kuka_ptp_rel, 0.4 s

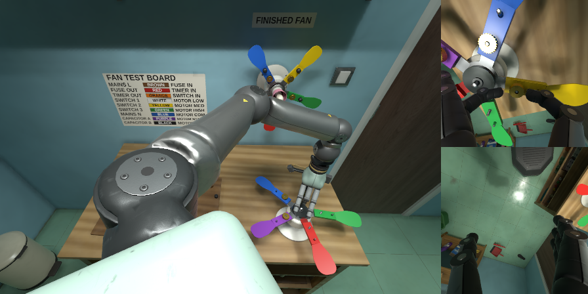R joints -38 143 48 102 -76 37 54, 521 -270 452, 0 0 -100, 0 100 0, 126, tips 0 -75 145, 23 74 147, 0 74 147, -23 74 147. L joints 83 41 -104 71 -72 4 -21, 588 324 122, -5 -4 -100, 79 61 -6, 35, tips 0 27 129, 23 -102 130, 0 -25 130, -23 -101 131. Torso joints 870. Base. Head 64 42. Camera 93 76 783, 32 66 -67, 90 -44 0

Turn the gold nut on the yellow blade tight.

R: PTP_REL {A1 -0.44, A2 -0.27, A3 -0.01, A4 0.44, A5 0.44, A6 -0.59, A7 0.43}
L: PTP_REL {A1 -5.94, A2 3.22, A3 9.58, A4 2.48, A5 -0.47, A6 -6.40, A7 46.87}
L: GRIP(34.6)
SET_torso({t1 5.1})
